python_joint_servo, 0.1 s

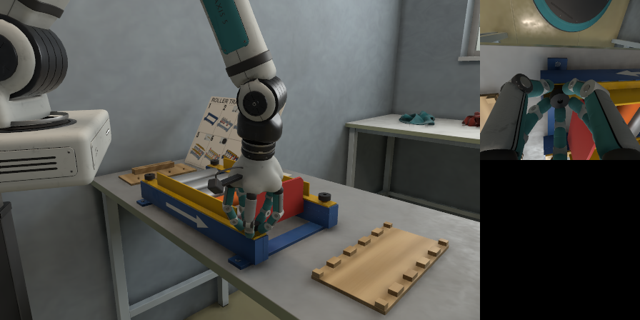R joints 12 28 131 26 27 -100, 433 -27 84, -1 20 -98, 43 89 18, 31, tips 0 -28 147, 20 -8 148, 13 17 148, -12 17 148, -20 -6 148. Torso joints 732. Base. Camera 251 -632 378, 25 93 -26, 97 -26 -2
arm.servo_j([0.207, 0.487, 2.281, 0.453, 0.470, -1.753])
arm.gripper.move(0.031)
arm.move_thumb(0.000, -0.028, 0.147)
arm.move_index(0.020, -0.008, 0.148)
arm.move_middle(0.013, 0.017, 0.148)
arm.move_ring(-0.012, 0.017, 0.148)
arm.move_little(-0.020, -0.006, 0.148)
torso.move(0.732)
base.move(0.000, 0.000, 0.000)

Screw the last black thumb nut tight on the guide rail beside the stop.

arm.servo_j([0.206, 0.487, 2.284, 0.446, 0.468, -1.317])
arm.gripper.move(0.005)
arm.move_thumb(0.000, -0.016, 0.141)
arm.move_index(0.003, -0.001, 0.137)
arm.move_middle(0.001, 0.001, 0.137)
arm.move_ring(-0.001, 0.002, 0.137)
arm.move_little(-0.002, -0.001, 0.137)
